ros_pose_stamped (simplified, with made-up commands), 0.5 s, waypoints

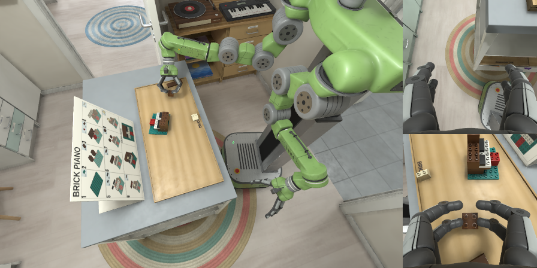R 594 -135 63, 4 64 -77, 100 -6 0, 20, tips 18 -19 131, 18 18 131, -18 20 132, -18 -20 132. L 168 421 -10, 52 16 -84, 27 -96 -2, 126, tips 18 74 147, 18 -74 147, -18 -74 147, -18 74 147. Base. Camera 451 547 835, -2 -48 -88, -100 4 1
right_pose: {position: {x: 0.5944, y: -0.1354, z: 0.0631}, orientation: {x: -0.684, y: -0.645, z: -0.248, w: 0.233}}
right_gripper: {position: 0.0203}
right_thumb: {thumb_x: 0.0184, thumb_y: -0.0185, thumb_z: 0.1310}
right_index: {index_x: 0.0184, index_y: 0.0178, index_z: 0.1308}
right_middle: {middle_x: -0.0184, middle_y: 0.0203, middle_z: 0.1319}
right_ring: {ring_x: -0.0184, ring_y: -0.0205, ring_z: 0.1320}
left_pose: {position: {x: 0.1678, y: 0.4208, z: -0.0098}, orientation: {x: -0.949, y: -0.131, z: -0.282, w: 0.047}}
left_gripper: {position: 0.1261}
left_thumb: {thumb_x: 0.0184, thumb_y: 0.0740, thumb_z: 0.1466}
left_index: {index_x: 0.0184, index_y: -0.0741, index_z: 0.1465}
left_middle: {middle_x: -0.0184, middle_y: -0.0741, middle_z: 0.1465}
left_ring: {ring_x: -0.0184, ring_y: 0.0741, ring_z: 0.1465}
base: {forward: 0.0000, left: 0.0000, turn_left: 0.000}

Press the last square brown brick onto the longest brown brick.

right_pose: {position: {x: 0.6013, y: -0.0844, z: 0.0843}, orientation: {x: -0.691, y: -0.646, z: -0.238, w: 0.221}}
right_gripper: {position: 0.0205}
right_thumb: {thumb_x: 0.0184, thumb_y: -0.0184, thumb_z: 0.1311}
right_index: {index_x: 0.0184, index_y: 0.0181, index_z: 0.1309}
right_middle: {middle_x: -0.0184, middle_y: 0.0122, middle_z: 0.1280}
right_ring: {ring_x: -0.0184, ring_y: -0.0135, ring_z: 0.1279}
left_pose: {position: {x: 0.1679, y: 0.4209, z: -0.0098}, orientation: {x: -0.949, y: -0.130, z: -0.283, w: 0.047}}
